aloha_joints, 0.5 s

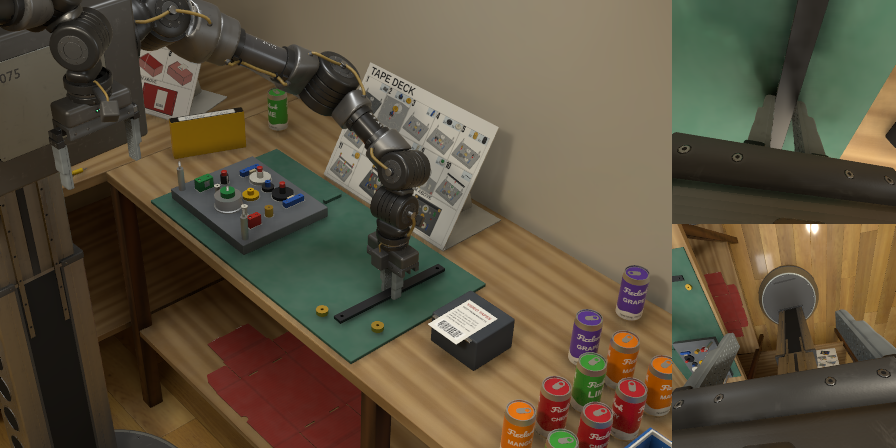R joints 130 7 -86 128 -69 35 -141, 316 -30 534, 0 0 -100, 0 -100 0, 110. L joints 30 56 -54 68 -62 -20 -10, 408 542 26, 0 0 -100, 99 -12 0, 21. Torso joints 927. Base. Camera 1506 -687 1335, -59 57 -57, 70 72 0
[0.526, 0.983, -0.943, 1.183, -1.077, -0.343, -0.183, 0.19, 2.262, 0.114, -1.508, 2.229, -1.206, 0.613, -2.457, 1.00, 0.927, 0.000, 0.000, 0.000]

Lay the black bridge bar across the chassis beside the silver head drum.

[0.217, 1.255, -0.826, 1.756, -1.037, -0.411, 0.483, 0.00, 2.261, 0.115, -1.509, 2.228, -1.206, 0.612, -2.460, 1.00, 0.927, 0.000, 0.000, 0.000]
